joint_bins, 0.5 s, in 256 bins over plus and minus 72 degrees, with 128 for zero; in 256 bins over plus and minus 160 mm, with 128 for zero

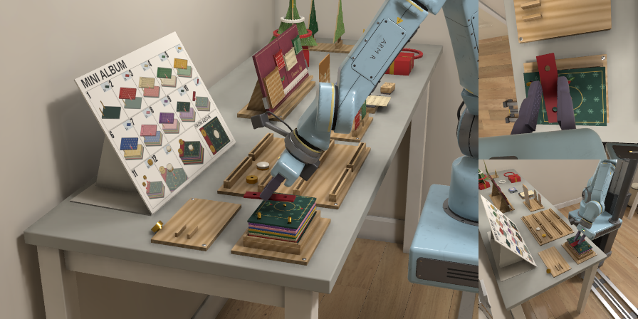R joints -71 23 -26 124 126 -17 104, 425 324 88, 57 9 -82, 9 -99 -4, 22. Torso joints 417. Camera 22 1585 683, 32 -87 -38, -94 -34 -2

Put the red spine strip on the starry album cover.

121 129 128 127 135 119 139 0 129
